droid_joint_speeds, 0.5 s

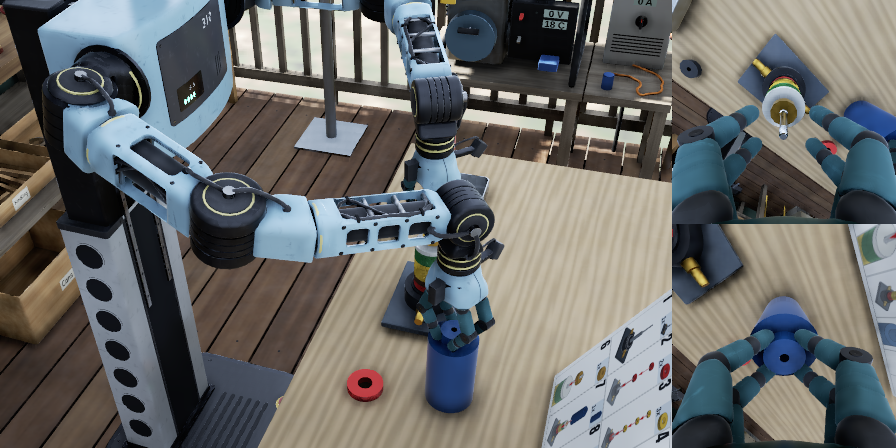R joints 75 24 -84 60 78 -83 64, 585 -171 143, 0 0 -100, 88 -47 0, 18, tips 19 -17 131, 19 18 131, -19 15 131, -19 -15 131. L joints 91 14 -101 78 92 -80 -163, 501 20 194, 0 1 -100, 69 -73 0, 47, tips 19 31 131, 19 -31 131, -19 -31 131, -19 31 131. Torso joints 762. Base. Camera 739 -1009 1017, -29 73 -62, 94 34 -4

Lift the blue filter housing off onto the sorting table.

[0.00, 0.00, 0.01, 0.00, 0.00, -0.01, 0.12, 0.72, 0.002, -0.042, 0.010, 0.000, 0.058, 0.018, 0.000, 0.053, 0.016, 0.000, -0.056, 0.016, -0.07, -0.02, -0.07, -0.05, -0.04, 0.10, -0.01, 0.73, 0.000, -0.018, 0.000, 0.000, 0.016, 0.000, 0.000, 0.017, 0.000, 0.000, -0.014, 0.000, 0.008, 0.000, 0.000, 0.000]
